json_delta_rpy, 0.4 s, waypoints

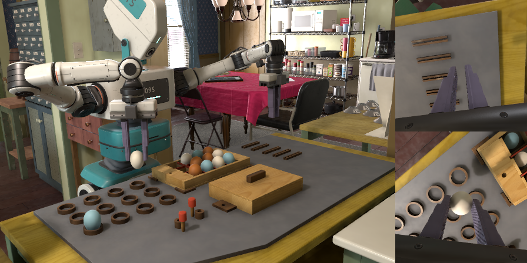R 410 -282 124, 0 -1 -100, 77 64 -1, 40. L 471 360 138, 0 0 -100, 9 100 0, 16. Base. Camera 1308 -964 494, -66 70 -26, 73 68 -3

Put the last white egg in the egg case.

{"right": {"position": {"x": 36.4, "y": 152.6, "z": -12.8}, "rotation": {"roll": 0.6, "pitch": -0.3, "yaw": 0.0}, "grip": 0.29}, "left": {"position": {"x": 0.0, "y": -0.1, "z": -0.1}, "rotation": {"roll": -0.1, "pitch": 0.0, "yaw": 0.0}}}
